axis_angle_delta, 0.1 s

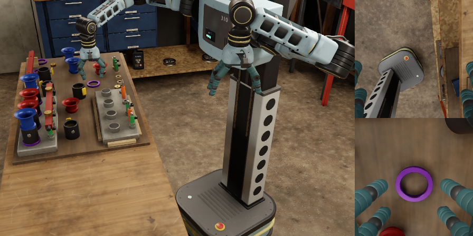R 462 -436 918, 0 0 -100, 94 -35 0, 57, tips 19 -37 131, 19 37 131, -19 37 131, -19 -36 131. L 355 352 1170, 0 0 -100, 87 -50 0, 112, tips 19 66 131, 19 -66 131, -19 -66 131, -19 66 131. Base. Camera 1055 1071 1702, -48 -69 -54, -82 57 1

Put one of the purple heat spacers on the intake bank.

right position: 0.0 0.0 -3.1; gripper: 5.7; thumb: 0.0 0.0 0.0; index: 0.0 0.0 0.0; middle: 0.0 0.0 0.0; ring: 0.0 0.0 0.0
left position: 0.0 0.0 0.0
base: 0.0 0.0 0.0
